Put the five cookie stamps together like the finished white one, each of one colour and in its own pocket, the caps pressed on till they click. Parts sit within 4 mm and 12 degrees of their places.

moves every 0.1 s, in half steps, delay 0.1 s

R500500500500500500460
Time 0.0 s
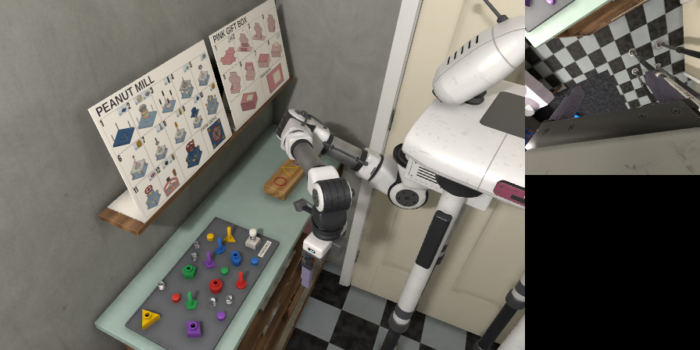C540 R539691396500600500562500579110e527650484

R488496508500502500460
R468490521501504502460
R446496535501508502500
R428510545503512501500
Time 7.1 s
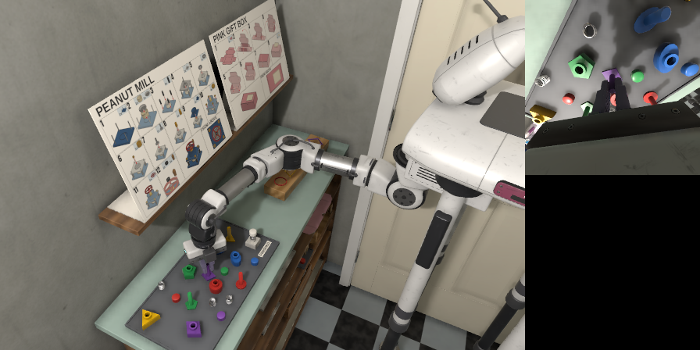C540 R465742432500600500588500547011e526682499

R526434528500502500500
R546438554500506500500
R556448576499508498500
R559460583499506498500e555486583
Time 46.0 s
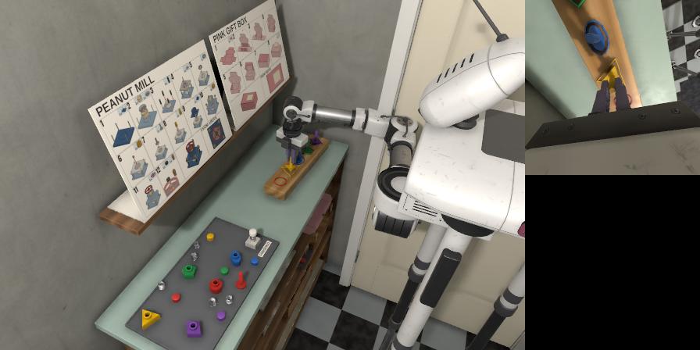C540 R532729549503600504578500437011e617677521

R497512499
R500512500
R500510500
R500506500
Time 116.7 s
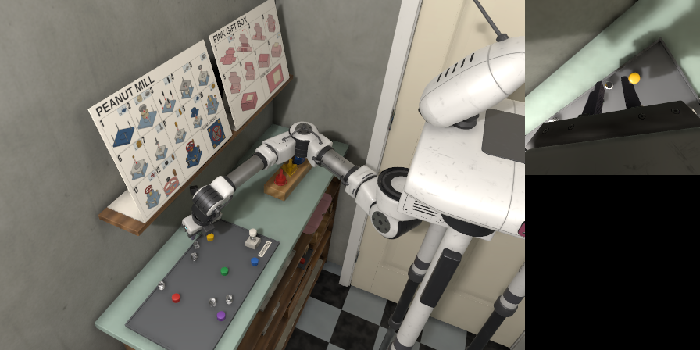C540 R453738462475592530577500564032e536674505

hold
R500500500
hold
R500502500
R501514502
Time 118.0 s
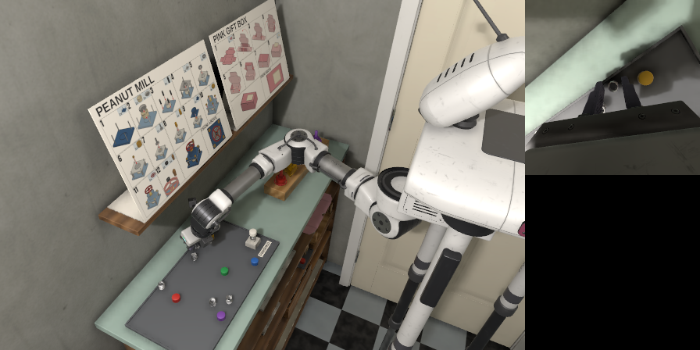C540 R451748461474592530576500565032e533679503

R500500500500500500468
hold
hold
hold
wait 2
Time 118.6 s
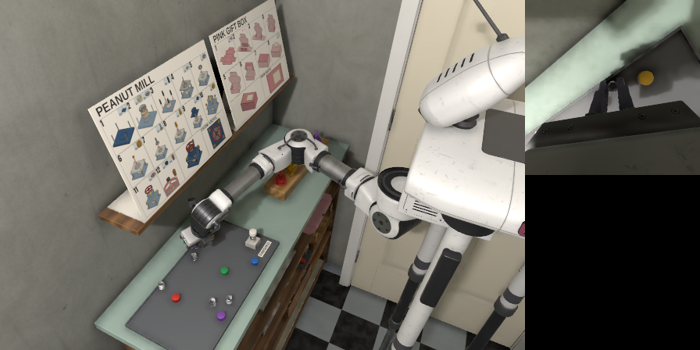C540 R451748461474592530576500565017e533679503

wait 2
R507478508500502500500
R515458519500504500500
R534448541500506500500
R548450563500508500500
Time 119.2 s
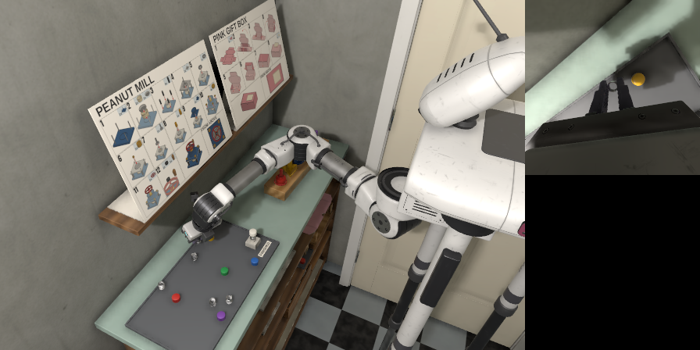C540 R453742464474592531577500564017e535677504

R559456575500510500500e576480548
R563462579500512500500
R563468579500512500500
R562472580500510500500
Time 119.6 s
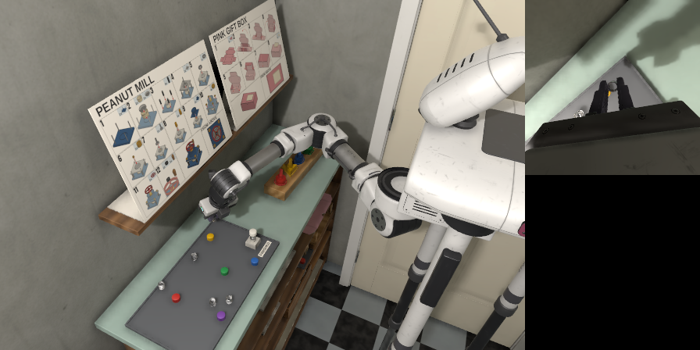C540 R466733480476591533582501557017e550672514

R563474582499510498500
R565476583499510498500
R565478583502510499500e588490520
R565480583502512499500e589498518
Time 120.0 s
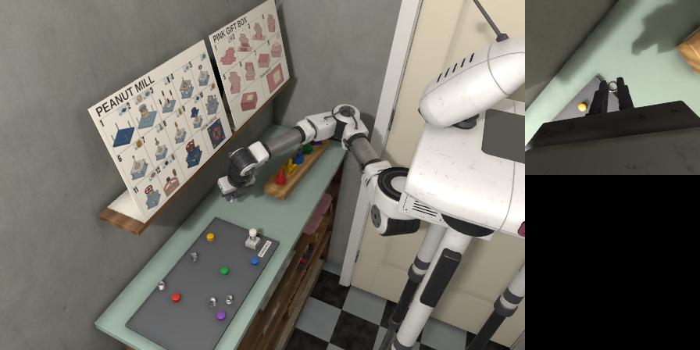C540 R480727498479592534586501551017e569667520

R566482580500512500500
R565484583500510500500
R565484583500510500500
R565484583500510500500
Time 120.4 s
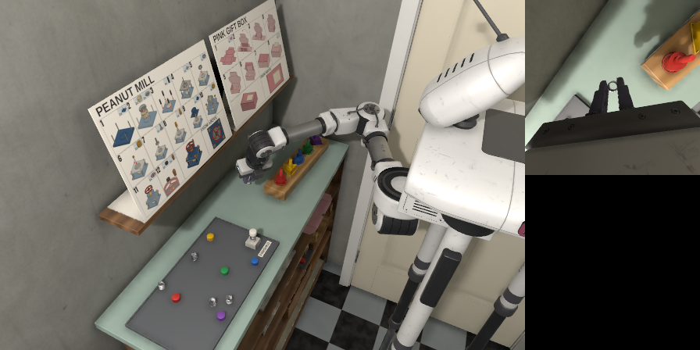C540 R494723516481591536590501544017e589667523

R565486583502510499500
R568488584501512497500
R568488584499512498500e569504490
R565490583500510500500e562510489
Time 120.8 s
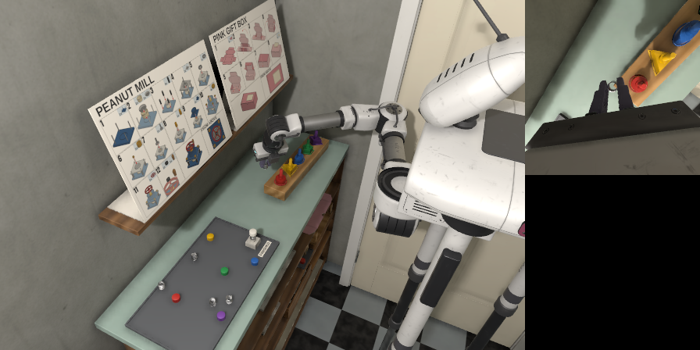C540 R509720534485592537593500537017e606665521

R565492583500510500500
R565492583500510500500
R566492585500510500500
R568494584502512499500
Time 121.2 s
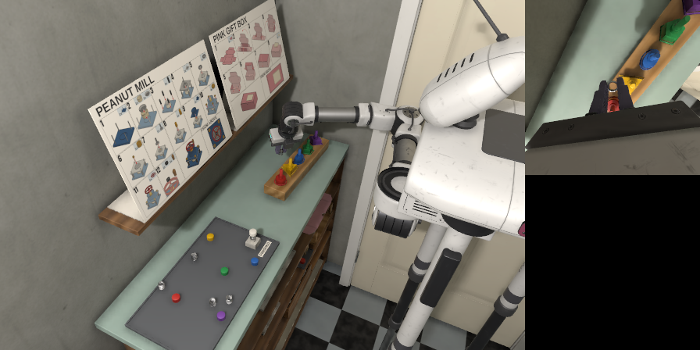C540 R523718552487592538595501530017e619667519

R567496582502512499500
R565496583500510500500
R565498583500510500500e525512491
R567502582500510500500e521516493
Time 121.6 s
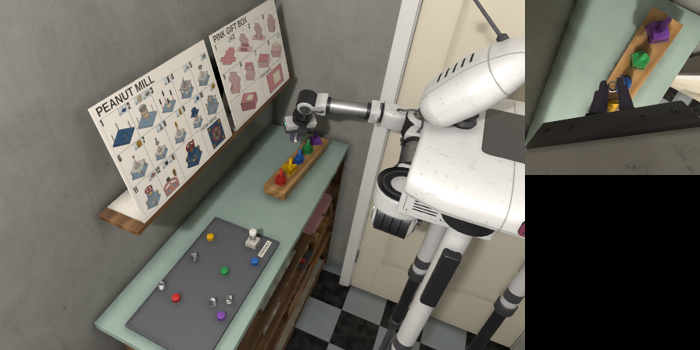C540 R537717570490592539597501522017e627667516

R568504584502510499500
R565506583503510501500
R562512576501510502500
R555516568500510500500
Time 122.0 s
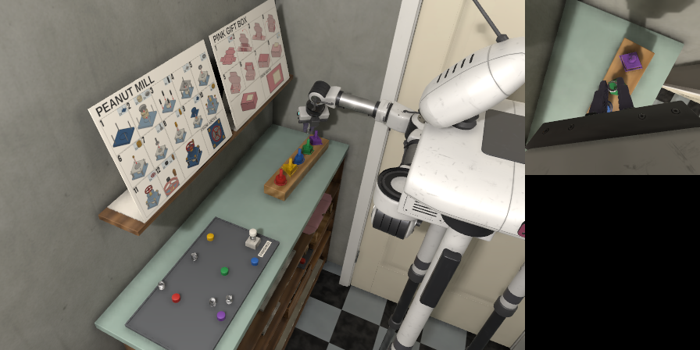C540 R551719588493591540599501515017e630670515

R543516554502508499500
R530516538502506499500
R518510520
R506504506
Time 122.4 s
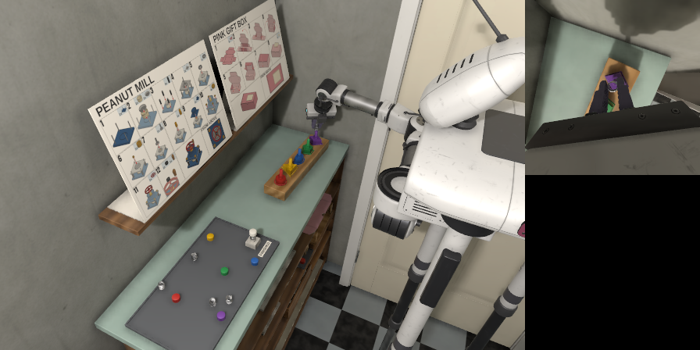C540 R560722598495591540600501509017e630673515

hold
hold
R498506501
R497514499
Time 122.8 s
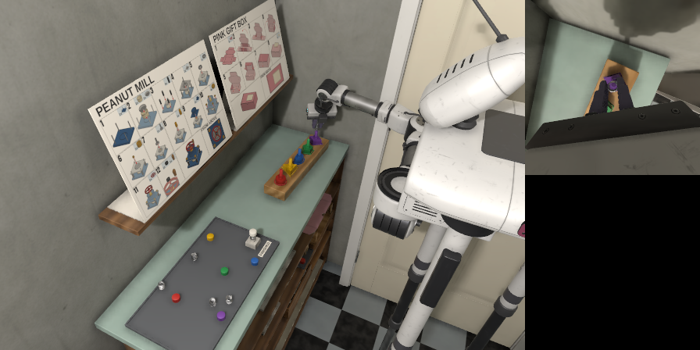C540 R560722599495591540600501509017e630673515

R499522498
R500524500
R500526500
R500526500
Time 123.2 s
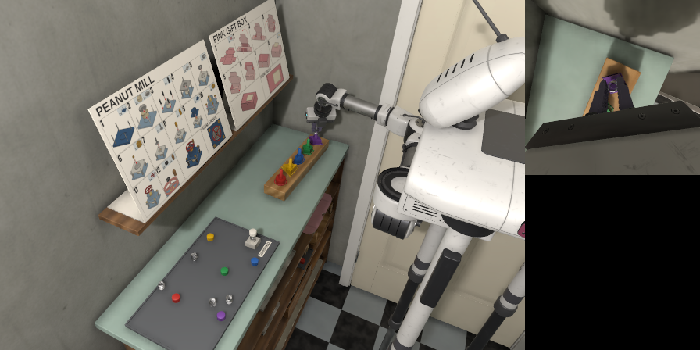C540 R560727599495591540600501509017e631675515

R500522500
R500516500
R500508500
hold
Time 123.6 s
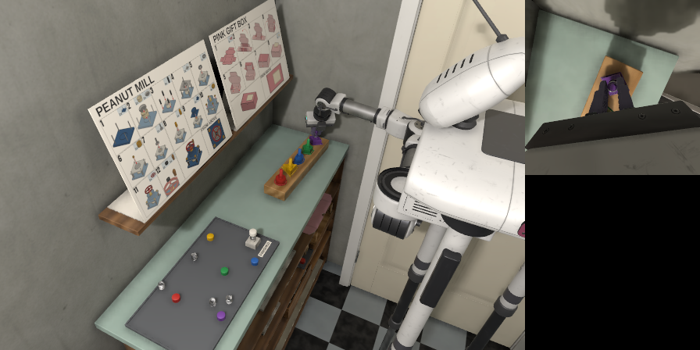C540 R560731599495591540600501509017e631677515

hold
R500500500500500500512
hold
hold
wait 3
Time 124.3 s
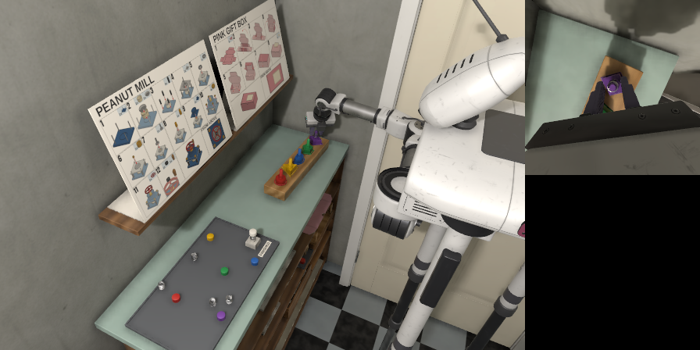C540 R560731599495591540600501509029e631677515

R500486500
R500460500
R491448480500498500503
R475460441496494500500e515480490
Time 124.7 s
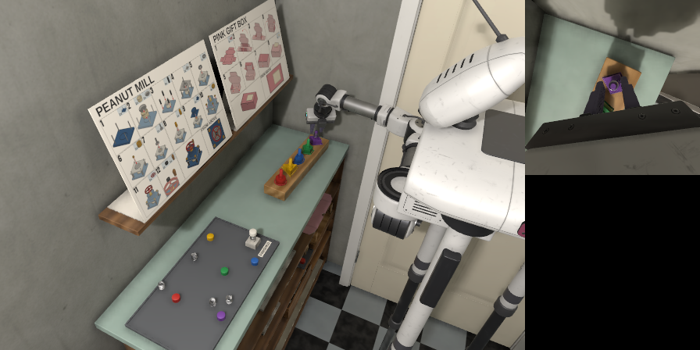C540 R560726598495591541600501510029e631675515

R462474414493490499500e516490491
R458486402493490499500e515486490
R456494399495490498500e511486492
R458498398492488498500e504490495
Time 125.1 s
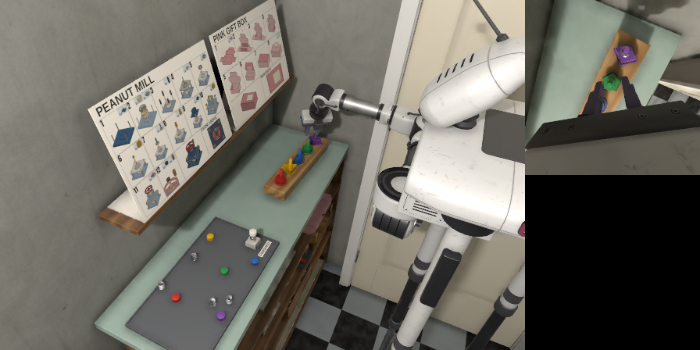C540 R552721580493593537599501516032e634671513

R456498399493488499500e504494498
R455502397493490499500
R455502397492490498500
R456504399492488498500
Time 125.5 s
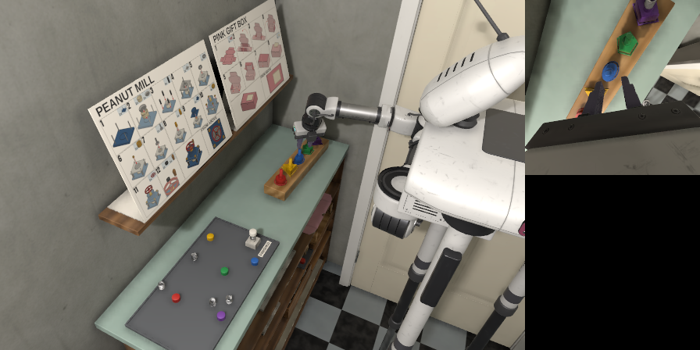C540 R543720558492594532597501524032e635669512

R456504399493488499500
R456504399493490499500
R456506399492490498500
R456508399494488497500
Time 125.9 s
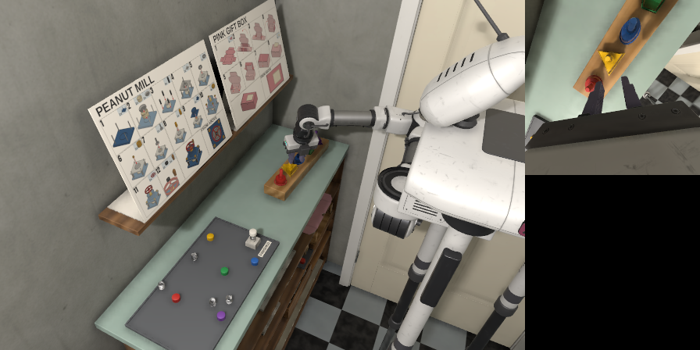C540 R533721535490596526595501532032e630667514

R458508398494488497500
R458506398492488498500
R456508399492490498500
R456508399495490498500
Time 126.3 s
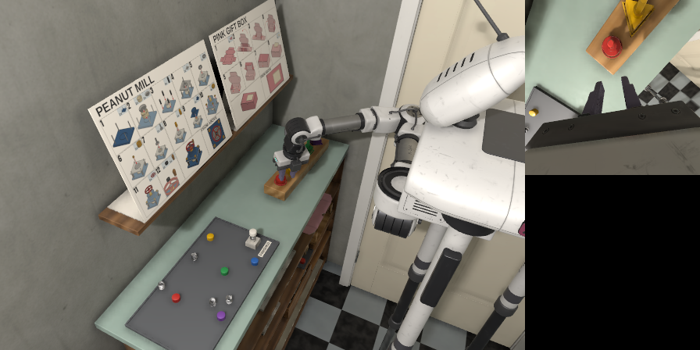C540 R524723513491597521592500540032e620665518

R456510399495488498500e425502518
R457510400492488498500
R457510400492490498500
R457510400494490497500
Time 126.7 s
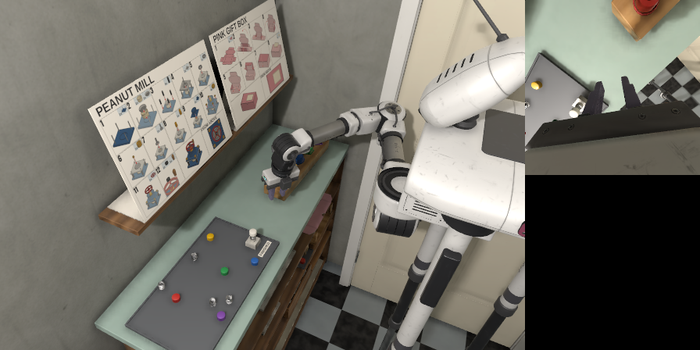C540 R515725491491598516588500547032e604665522

R456512399494488497500
R456512399494488497500
R457512400494490497500
R457514400494490497500
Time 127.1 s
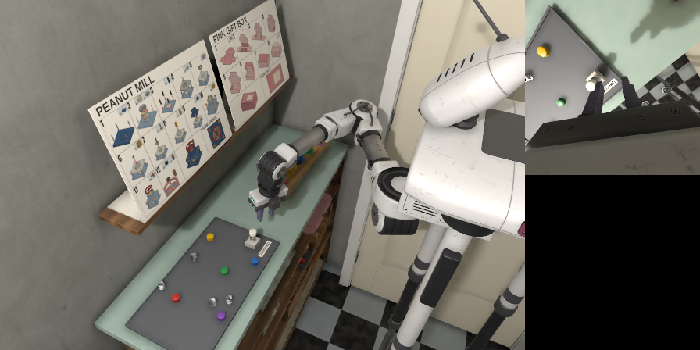C540 R506727469493599511584500554032e582664522

R459514399494488497500
R459514399494488497500
R457516400495490498500
R457518400495490498500
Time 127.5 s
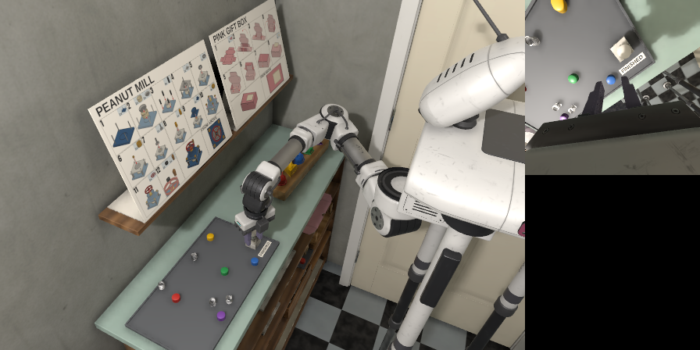C540 R497730448495600506579500561032e559665516

R457518400495488496500
R458520402495488496500
R460522406494490497500
R463524411494490497500
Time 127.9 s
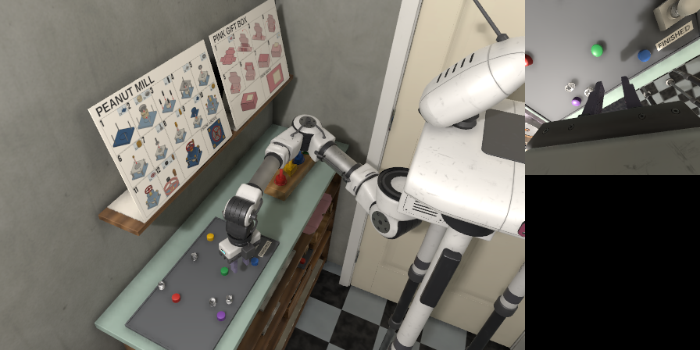C540 R488735426498600503574500567032e537667504

R469524426496492497500
R477522444497494499500
R485516465497496499500
R494506485
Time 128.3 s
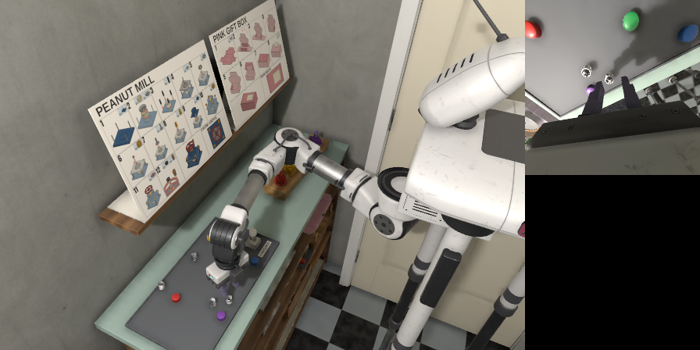C540 R482740412500600500570500571032e524672493

hold
hold
R500500500
R500502500
R500514500e498516501
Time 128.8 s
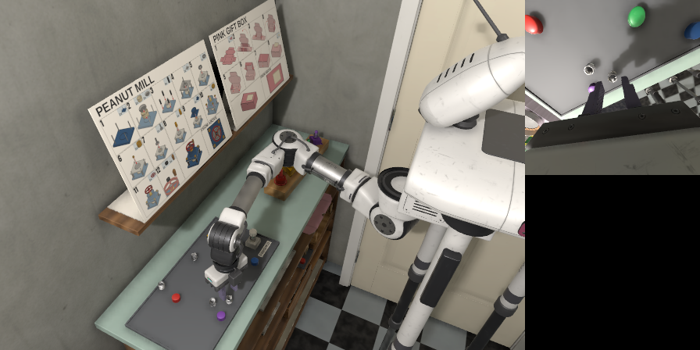C540 R482740411500600500570500571032e522672491

R500528500
R500534500
R501534502
R502524499
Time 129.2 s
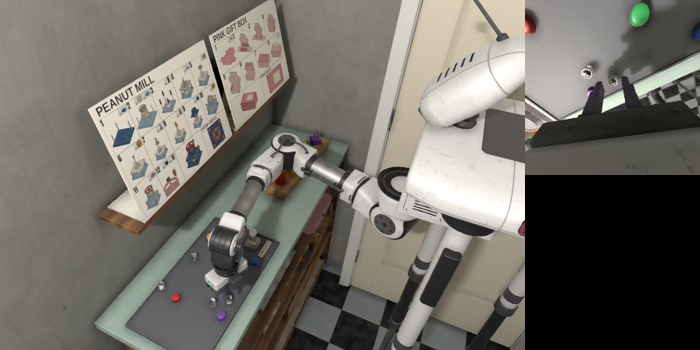C540 R482745411500600500570500571032e522676491

R500516500
hold
R500502500
R500500500500500500468
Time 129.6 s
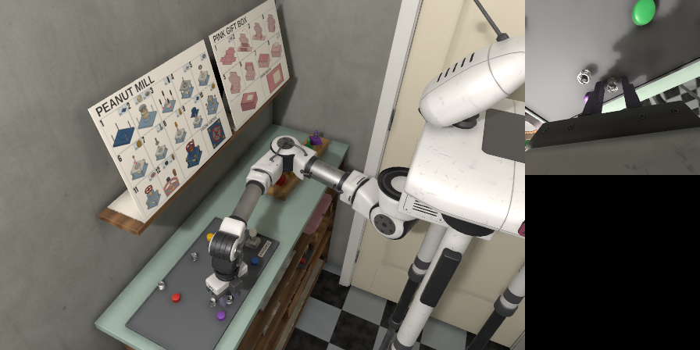C540 R482749411500600500570500571032e522678491

hold
hold
hold
hold
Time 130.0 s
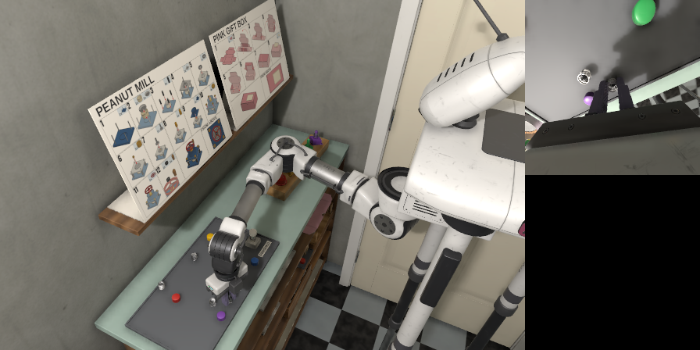C540 R482749411500600500570500571017e522678491

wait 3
R505478513
R512456530500504500500
R522444554500508500500
R532446576500508500500
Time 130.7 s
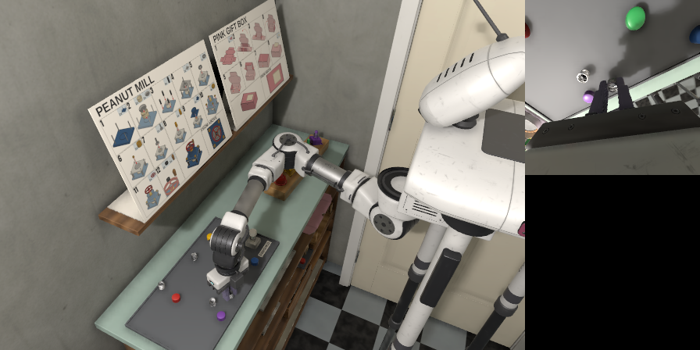C540 R483744414500600500571500571017e524675494

R535452590500508500500
R538460595499508498500
R540466599501508497500
R540472599502510499500
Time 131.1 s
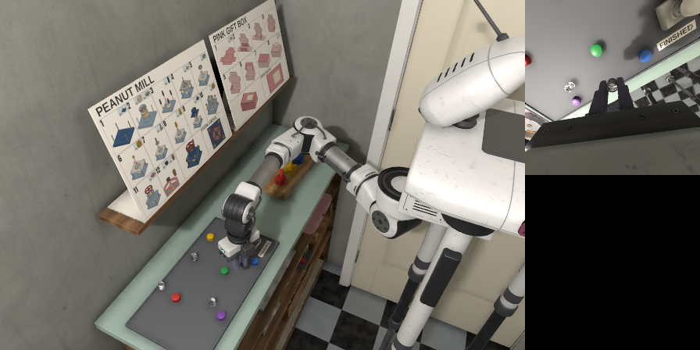C540 R490734432500600499575501566017e541669508

R541474601502510499500
R541476601500508500500
R541480601500508500500
R541482601500510500500
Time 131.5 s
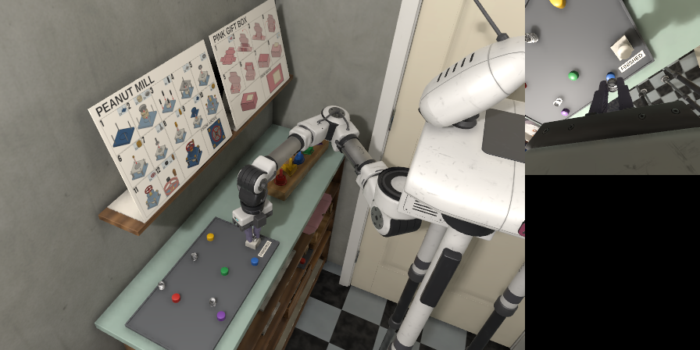C540 R499728454500600499579501561017e563667518

R542484602502510499500e599506519
R542486602502508499500
R542488602500508500500
R542488602500508500500
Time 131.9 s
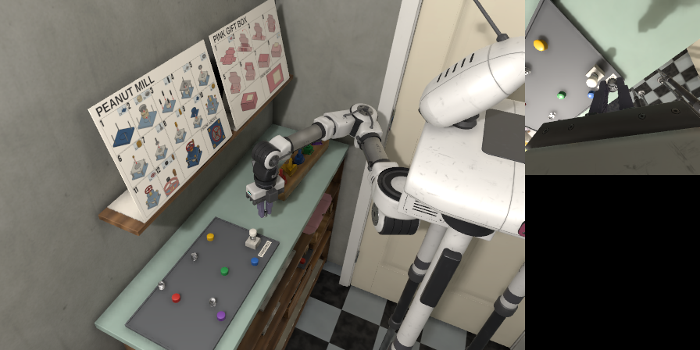C540 R508724476500600500583501556017e586668523

R541490601502510499500
R541490601501510497500
R542492602500508500500
R542494602500508500500
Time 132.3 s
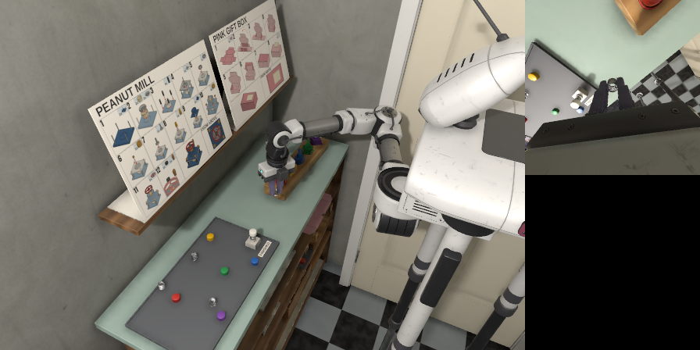C540 R517722498500600499587500550017e604669523

R542494602502510499500
R542494602502510499500
R542496602500508500500
R542498602500508500500
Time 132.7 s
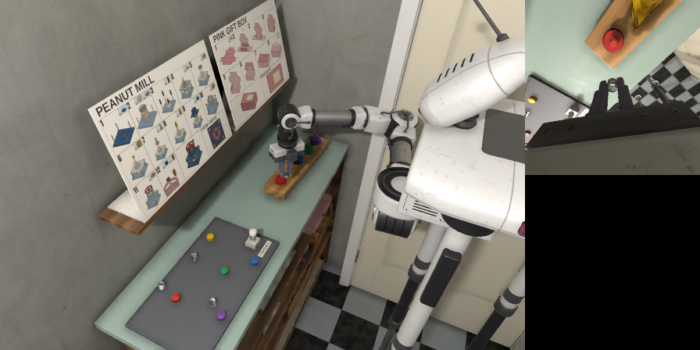C540 R526720520500600499590501544017e616671520

R542498602502508499500
R542500602502510499500
R542500602502510499500
R542502602500508500500
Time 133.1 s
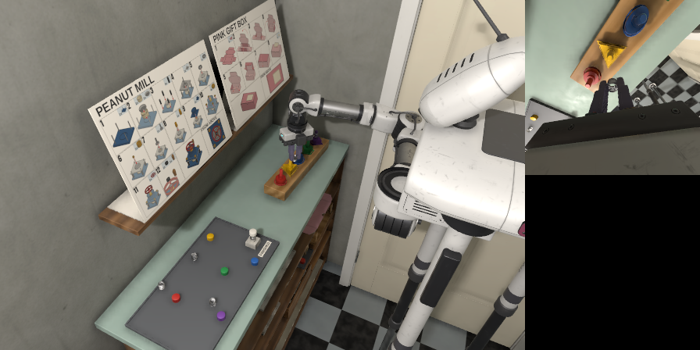C540 R535720543500600499593501538017e622672519

R542504602501508502500
R541506601503508501500
R538508595502508499500
R533510587502508499500
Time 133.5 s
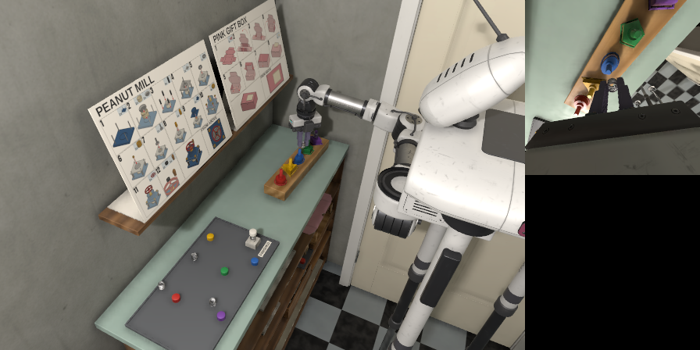C540 R544721565499600499595501532017e622673519

R526510570502506499500
R519510551502504499500
R508506527
hold
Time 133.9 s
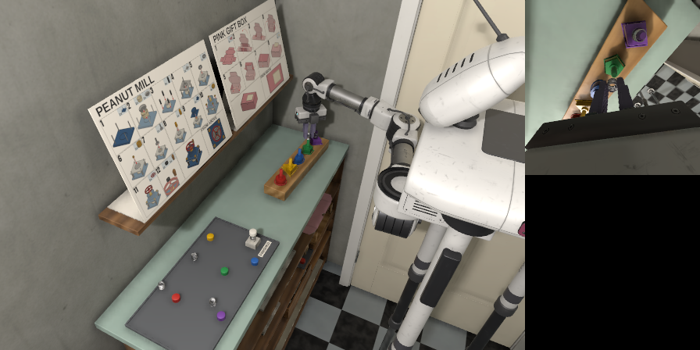C540 R550723580499600499596501528017e617674520

hold
R499500498500502500500
hold
hold
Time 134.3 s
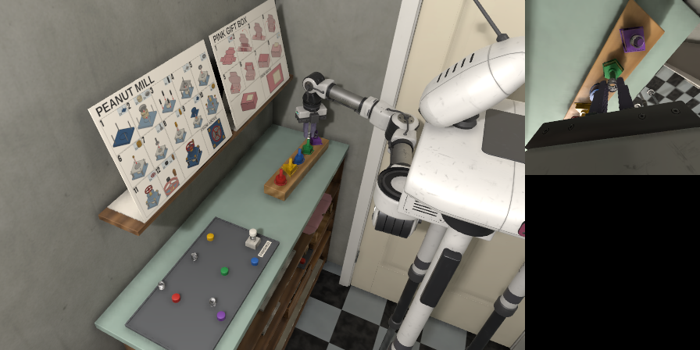C540 R550723581500600500596500527017e617674520

R500508500
R500514500
R500520500
R500524500
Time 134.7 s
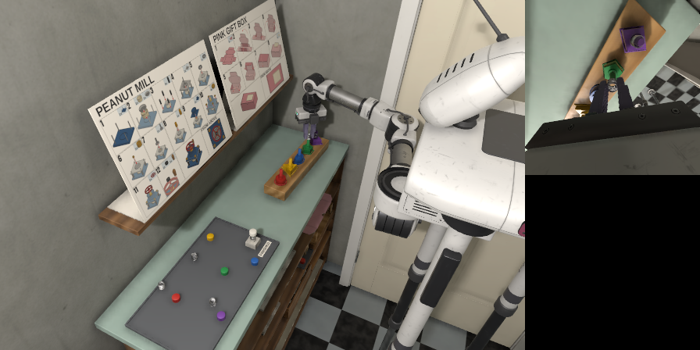C540 R550725581500600500596501527017e617675520

R500528500
R500526500
R500522500
R500516500
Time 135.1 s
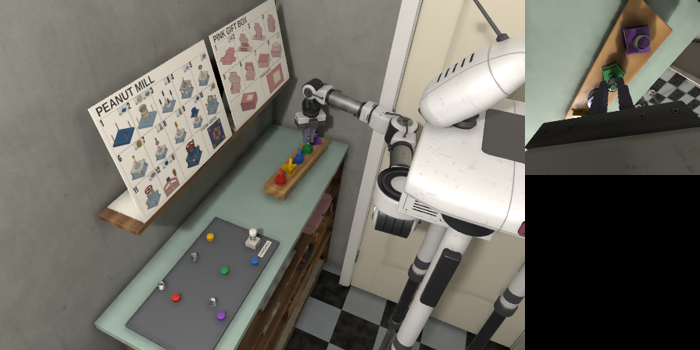C540 R550730581500600500596501527017e617678521

R500508500
hold
hold
R500500500500500500512
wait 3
